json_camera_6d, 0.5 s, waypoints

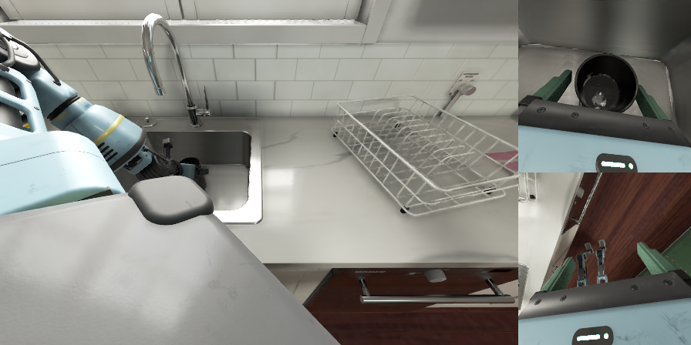R 424 102 85, 0 70 71, 71 50 -50, 110. L -257 -10 699, 7 -3 100, 99 9 -7, 110. Camera 1319, 0 -71 -71
{"right": {"position": [0.424, 0.102, 0.085], "rotation": [0.707, -0.502, 0.499, 0.707, 0.502, -0.498], "gripper": 0.110}, "left": {"position": [-0.257, -0.010, 0.699], "rotation": [0.088, -0.995, -0.038, 0.993, 0.090, -0.070], "gripper": 0.110}}

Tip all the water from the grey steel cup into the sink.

{"right": {"position": [0.424, 0.102, 0.085], "rotation": [0.707, -0.502, 0.499, 0.707, 0.502, -0.498], "gripper": 0.110}, "left": {"position": [-0.257, -0.010, 0.699], "rotation": [0.082, -0.996, -0.037, 0.994, 0.084, -0.064], "gripper": 0.067}}
